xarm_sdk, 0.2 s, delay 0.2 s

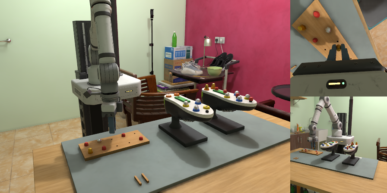R 493 -127 67, 0 1 -100, -83 56 1, 14. Base. Camera 1236 -423 445, -82 49 -30, 52 85 -2
arm.set_servo_cartesian([493.3, -127.0, 67.3, 179.5, 0.2, -124.0])
arm.set_gripper_position(112)
base.move(0.0, 0.0, 0.0)

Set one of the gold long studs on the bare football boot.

arm.set_servo_cartesian([502.8, -53.8, 123.4, 179.4, 0.2, -102.3])
arm.set_gripper_position(0)
base.move(0.1, 0.0, 0.0)
